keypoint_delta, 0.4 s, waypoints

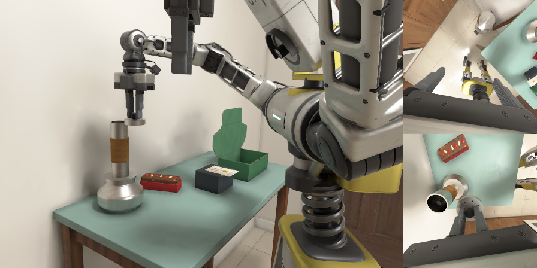R -195 118 836, 0 100 0, 91 0 -41, 20. L -29 -14 461, 0 100 0, 3 0 100, 110. Base. Camera 440, 1 20 98, 100 -3 0

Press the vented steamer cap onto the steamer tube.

R446447549517500493481500509 L500500500 B500500500
